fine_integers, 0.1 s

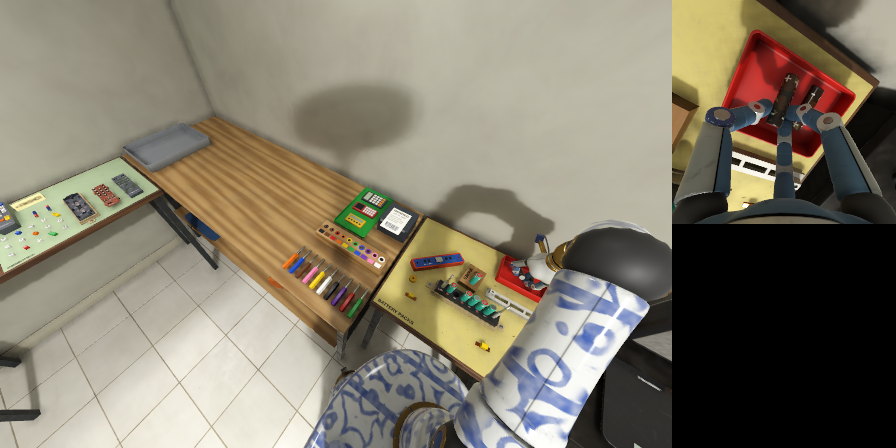R 644 -109 819, 25 1 -97, -1 -100 -1, 12, tips 0 -23 147, 7 6 146, -7 5 146. Base. Camera 1 197 1505, 51 38 -77, 59 -81 0
64412,-10924,81892,-31089,174,-4030,1152,0,-2302,14679,705,579,14625,-750,521,14639,0,0,0

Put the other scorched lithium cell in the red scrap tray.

64372,-11037,80622,-31473,160,-785,0,0,-2293,14578,643,251,14638,-650,221,14739,-11,0,4
